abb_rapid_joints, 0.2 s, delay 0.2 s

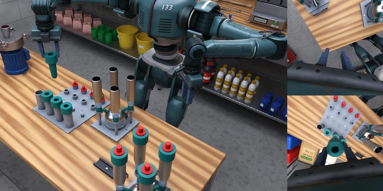R joints 95 47 -83 87 -88 100 -3, 514 -266 348, 1 0 -100, -69 72 -1, 50. L joints 109 77 -104 124 -84 91 -171, 357 322 306, 0 0 -100, -62 -79 0, 38. Torso joints 471. Base. Camera 1140 658 949, -65 -45 -61, -59 81 4
T_ROB_R: MoveAbsJ [94.6,46.8,-83.0,86.7,-87.7,100.4,-3.3], vmax, fine, tool0;
T_ROB_R: g_MoveTo 50.3;
T_ROB_L: MoveAbsJ [109.1,76.8,-104.1,123.9,-84.0,91.4,-171.5], vmax, fine, tool0;
T_ROB_L: g_MoveTo 37.9;
Set_torso [471.4];
Set_base [0.0,0.0,0.0];

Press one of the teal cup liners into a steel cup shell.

T_ROB_R: MoveAbsJ [99.8,36.9,-83.1,88.8,-82.4,102.8,9.6], vmax, fine, tool0;
T_ROB_R: g_MoveTo 37.0;
T_ROB_L: MoveAbsJ [108.8,76.9,-104.3,124.0,-84.3,91.0,-171.5], vmax, fine, tool0;
Set_torso [474.1];
